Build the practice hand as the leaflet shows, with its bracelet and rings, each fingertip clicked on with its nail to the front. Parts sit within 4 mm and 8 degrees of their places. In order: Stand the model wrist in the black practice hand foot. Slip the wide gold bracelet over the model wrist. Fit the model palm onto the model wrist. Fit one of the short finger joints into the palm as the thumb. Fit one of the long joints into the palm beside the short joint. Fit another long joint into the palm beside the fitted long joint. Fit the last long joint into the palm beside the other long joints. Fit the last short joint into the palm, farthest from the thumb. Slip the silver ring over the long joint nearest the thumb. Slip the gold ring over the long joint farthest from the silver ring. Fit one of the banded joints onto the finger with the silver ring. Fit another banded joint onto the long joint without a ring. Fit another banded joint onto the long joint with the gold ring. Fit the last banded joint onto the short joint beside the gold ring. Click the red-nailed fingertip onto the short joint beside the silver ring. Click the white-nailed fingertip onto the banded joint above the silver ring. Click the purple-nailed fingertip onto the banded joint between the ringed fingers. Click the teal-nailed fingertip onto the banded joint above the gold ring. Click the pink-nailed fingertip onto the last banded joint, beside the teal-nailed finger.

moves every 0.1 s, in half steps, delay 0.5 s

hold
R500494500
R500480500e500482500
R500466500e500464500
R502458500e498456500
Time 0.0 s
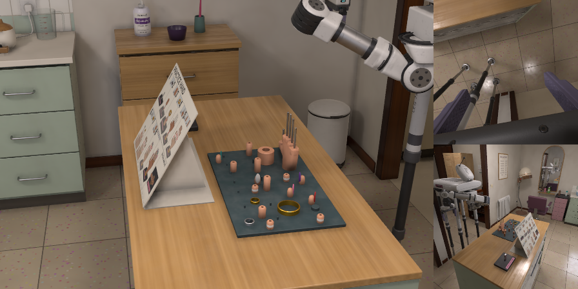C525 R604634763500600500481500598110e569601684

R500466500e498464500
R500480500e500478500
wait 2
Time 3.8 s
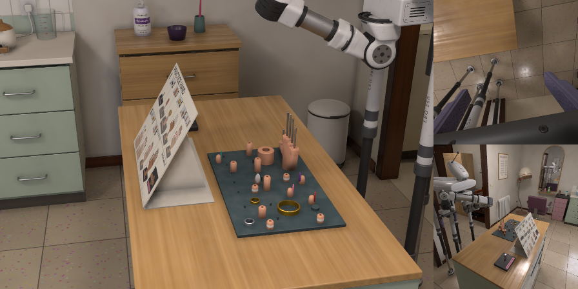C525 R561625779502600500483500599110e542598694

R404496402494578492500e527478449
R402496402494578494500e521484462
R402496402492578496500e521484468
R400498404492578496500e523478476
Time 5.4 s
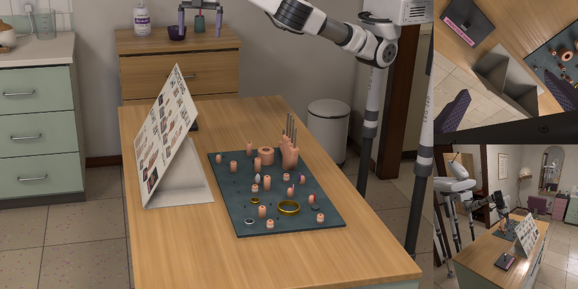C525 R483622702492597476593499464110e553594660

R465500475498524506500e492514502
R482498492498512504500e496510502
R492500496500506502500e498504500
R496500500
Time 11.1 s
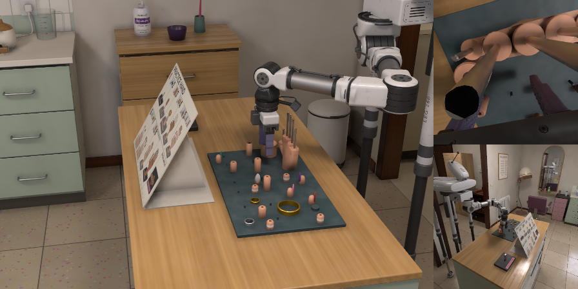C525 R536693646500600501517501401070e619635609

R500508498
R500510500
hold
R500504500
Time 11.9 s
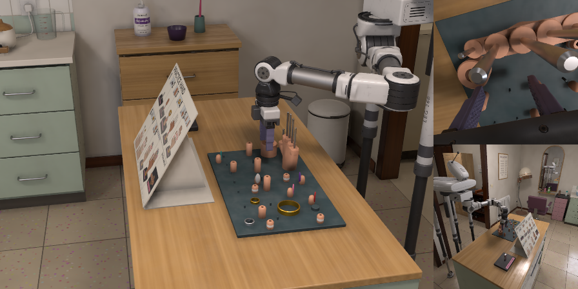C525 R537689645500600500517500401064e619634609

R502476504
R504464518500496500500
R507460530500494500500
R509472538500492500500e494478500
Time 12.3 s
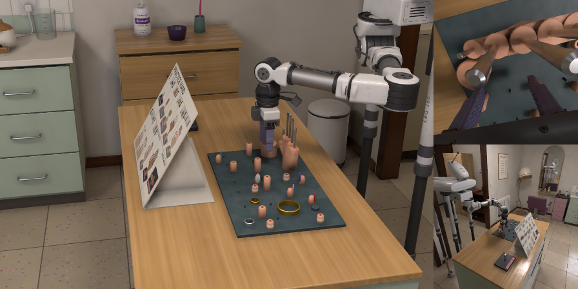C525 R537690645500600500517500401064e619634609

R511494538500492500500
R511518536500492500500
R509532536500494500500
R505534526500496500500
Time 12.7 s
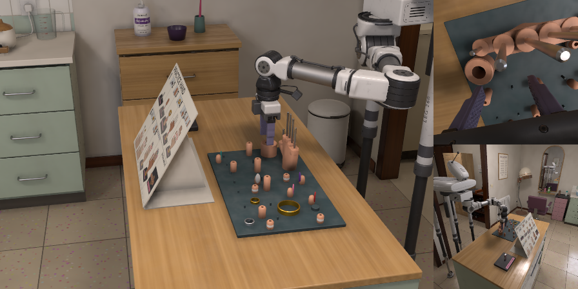C525 R537684648500600500519500402064e619632609

R502528512
R502518502
R502508500
R500502500
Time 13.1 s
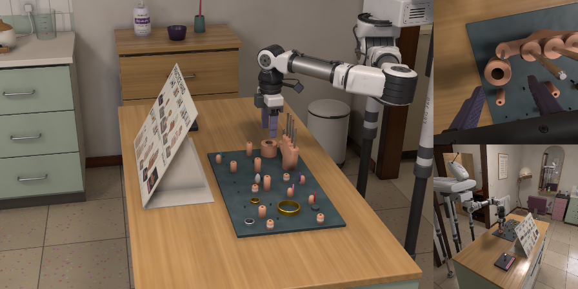C525 R539684656500600500524500403064e617630609

hold
hold
hold
R500508500
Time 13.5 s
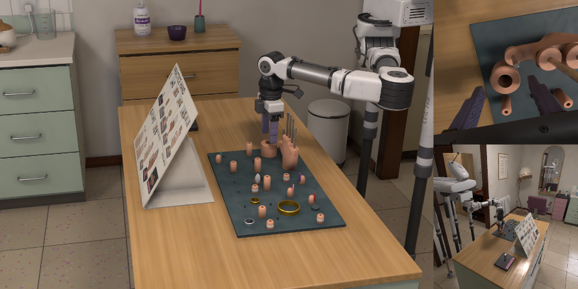C525 R540689658500600500525500403064e616633609

R502518502
R502532502
R500538500
R500536500e502512500
R500526500500500500460
R500514500500500500460
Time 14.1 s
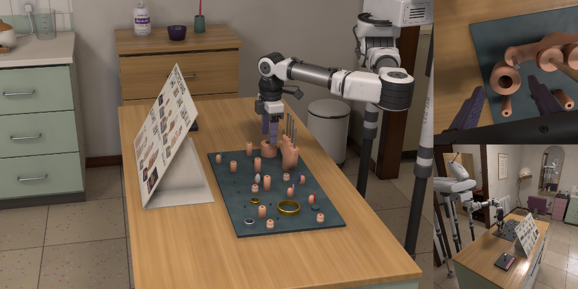C525 R540690658500600500525500403064e616633609

R500506500500500500460
hold
hold
R500500500500500500460
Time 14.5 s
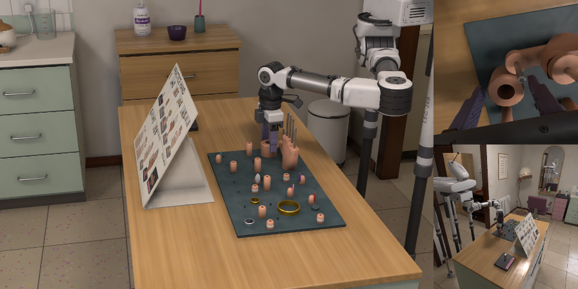C525 R540698658500600500525500403064e616637609

R500500500500500500490
R500500500500500500490
R500500500500500500490
hold
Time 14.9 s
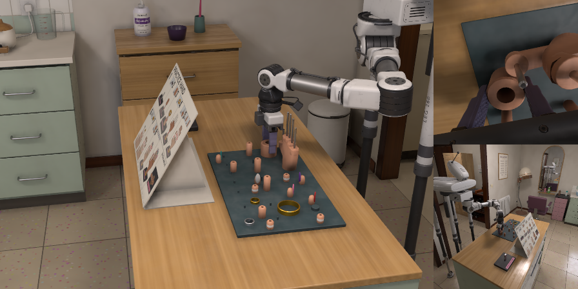C525 R540699658500600500525500403048e616637609

hold
R500486500
R500470500
R500444500
R500426502500498500500
R496432512500494500500
R489450526500490500500e474470503
R477466548500480500500e448474509
R467472569500468500500e424474516
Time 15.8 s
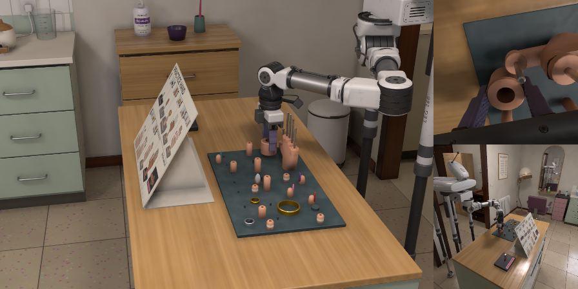C525 R540696658500600500525500403048e616636609

R452472589500460500500e397472528
R442470603500454500500e383470540
R430466609500450500500e377466551
R424466606500446500500e381468561
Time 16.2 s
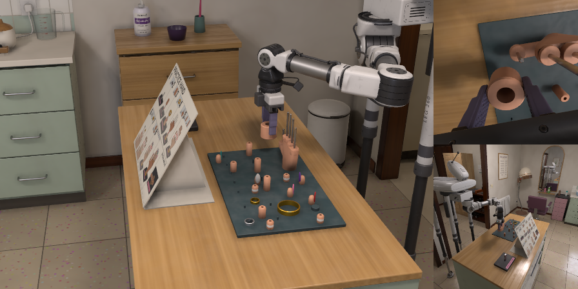C525 R538682662500600500531500405048e610628610

R416464600502444502500e388466572
R412466594500444502500e396466580
R406468588500446502500e404470586
R398470584500446502500e410478592
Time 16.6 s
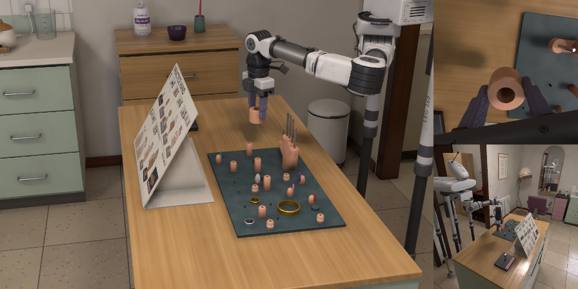C525 R530677678500600499554500416048e594624615

R390478576500444502500e418484596
R384488570500444502500e424492602
R379498561500444502500e432500607
R379510553500446502500e438510611
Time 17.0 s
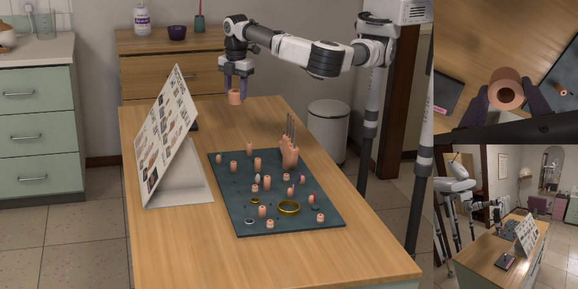C525 R513670699500600500582500443048e570617630

R395530540500454502500e452522595
R415546528500466502500e464528579
R444542515500478502500
R468528505500488502500
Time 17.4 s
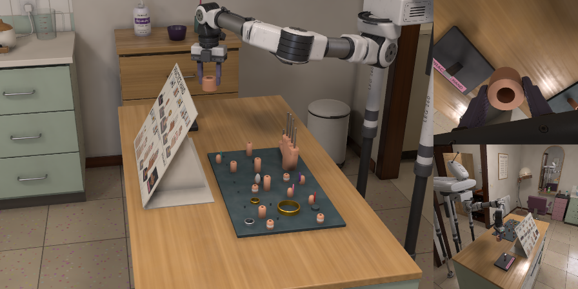C525 R491665715501600500598499478048e552613650

R484516498500494502500
hold
R498504498
hold
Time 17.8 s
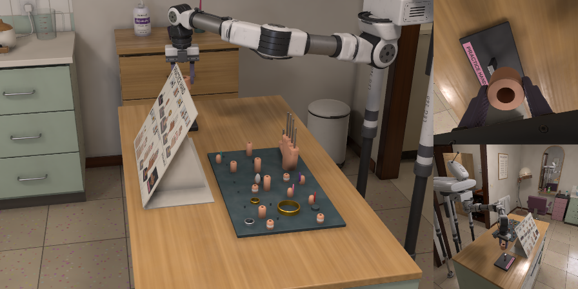C525 R468671725501600500599499513048e540618674

hold
hold
R498508500
R498518500
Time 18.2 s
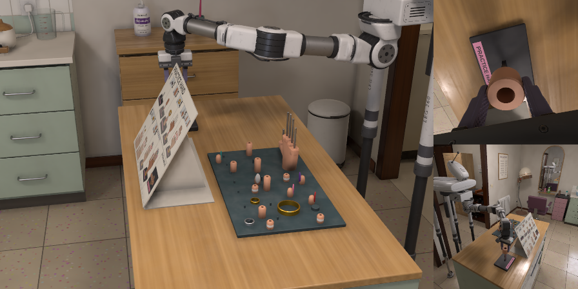C525 R465674726500600500599500517048e539619675

R498524502
R500522500
R500518500
R500514500
R500508500
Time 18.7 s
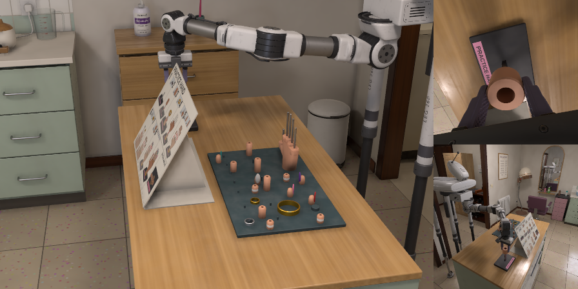C525 R465675726500600500599500517048e539620675

R500504500
hold
hold
R500508500
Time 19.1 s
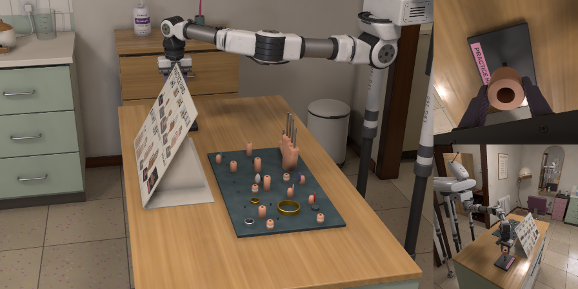C525 R465679726500600500599500517048e539622675

R500520500
R500538500
R500552500e498520500
R500556500e500522498
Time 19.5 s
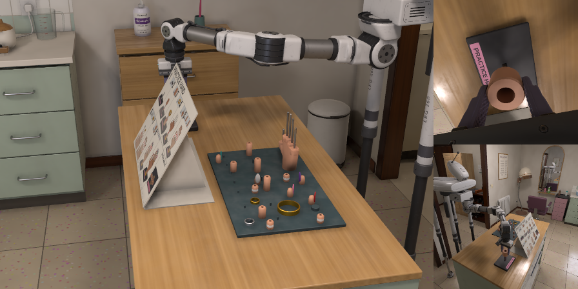C525 R464680726500600500599500517048e539623675

R500552500e500520500
R500538500e500516500
R500524500500500500512e500514500
R500508500
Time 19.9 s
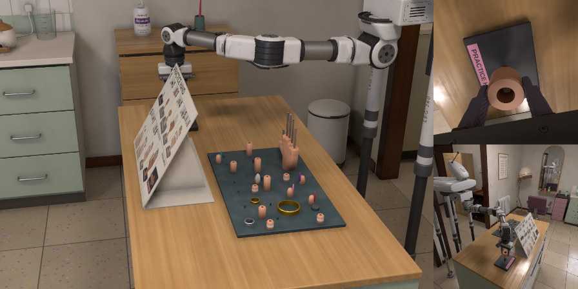C525 R464686726500600500599500517048e539625675

R500508500
R500502500
hold
hold
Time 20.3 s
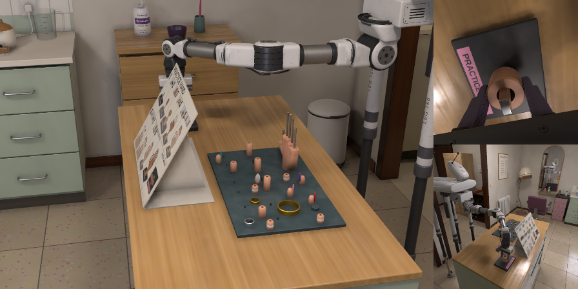C525 R464696726500600500599500517048e539630675

hold
hold
hold
R500488500
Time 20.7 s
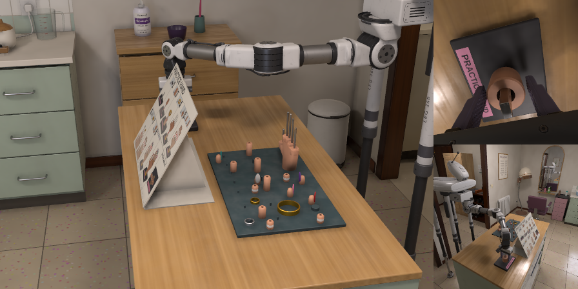C525 R464697726500600500599500517060e538631675

R500470500
R500442500
R502420498500498500513
R512400492e508444486
R528394483500494500500e517438468
R551394467500490500500e529438443
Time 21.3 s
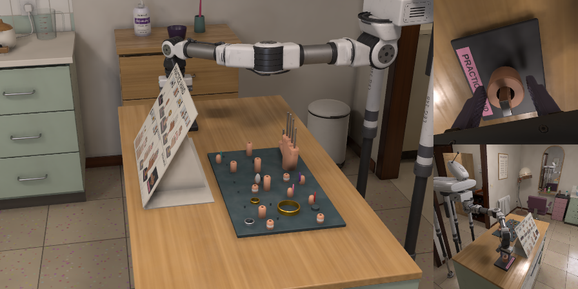C525 R464695726500600500599500517060e539630675

R569404453500486500500e540444425
R585422440500484500500e554452407
R596442430500480498500e564460401
R602468420500476498500e576472396
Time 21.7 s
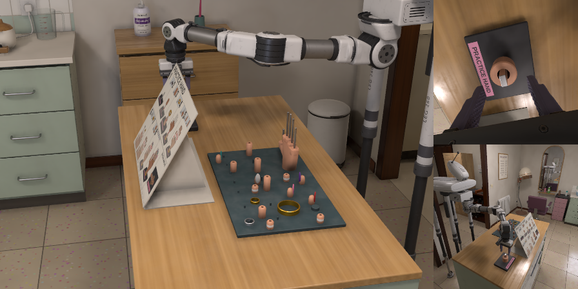C525 R466678725500600500598500518070e539623673

R604488412500474498500e584482398
R602500406500474498500e592490402
R598502404500476498500e598494410
R592504400500476498500e604498416
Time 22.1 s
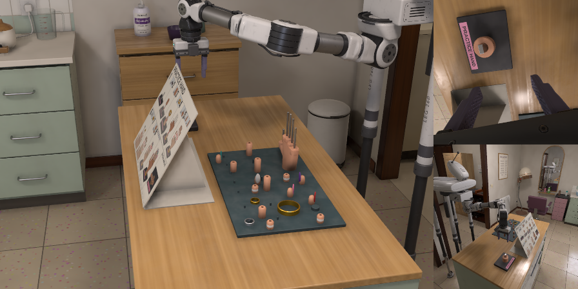C525 R481659715499600500596501528073e548611658

R588504396500474498500e610502424
R584504392500474498500e615504432
R580504390500474498500e619506443
R572504386502474498500e619508453
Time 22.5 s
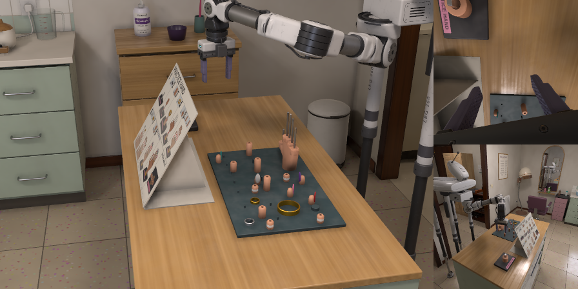C525 R502656697499600500589501545073e565606637

R567504381502474498500e617512462
R561502377500474498500e611512472
R555502375498474498500e600512482
R549502373500474500500e590512490
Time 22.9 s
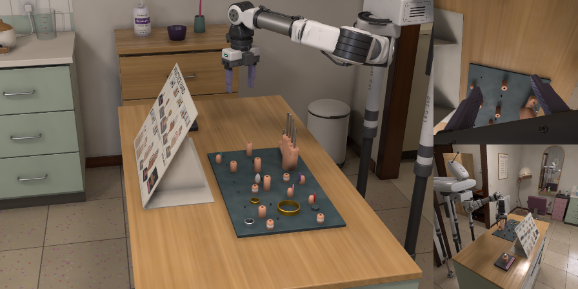C525 R520657675499600500580501560073e588606621

R543504373500476500500e580514494
R537512373500476500500e564516497
R529524377498476498500e548522497
R522548382498476500500e536528497
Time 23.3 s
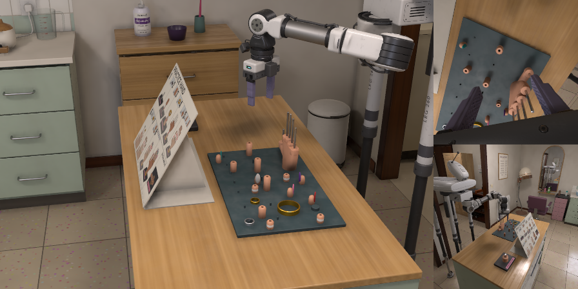C525 R533658651500600500567500574073e612608613

R516568390498480500500e524538495
R512582394500482500500e514542494
R508584396500482500500e504544494
R504584394498482500500e494546494
